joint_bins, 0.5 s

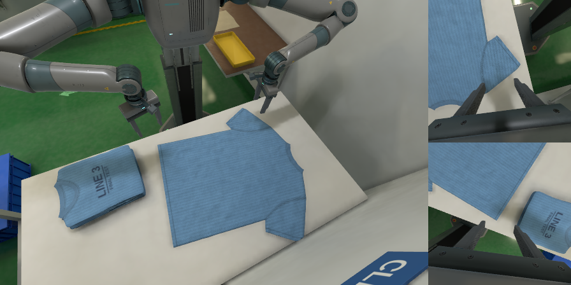R joints 95 54 -110 138 79 -77 64, 411 -243 239, 0 0 -100, 36 -93 0, 82. L joints 72 67 -105 140 60 -76 -14, 351 310 142, 0 0 -100, -100 4 0, 82. Torso joints 855. Base. Camera 904 -156 921, -45 19 -87, 31 95 5

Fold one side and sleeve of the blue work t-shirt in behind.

107 122 113 121 96 141 69 133 109 121 121 131 100 130 143 133 128 128 128 128
